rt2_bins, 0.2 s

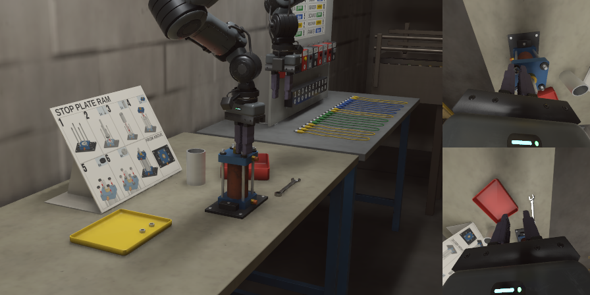R 304 -312 255, 0 0 -100, -100 1 0, 30. L 274 28 171, 0 0 -100, 96 -28 0, 12. Base. Camera -311 1336 564, 43 -86 -26, -89 -45 1

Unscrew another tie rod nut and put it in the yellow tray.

0 128 128 128 128 128 128 174 128 128 128 128 128 216 233 128 128 128
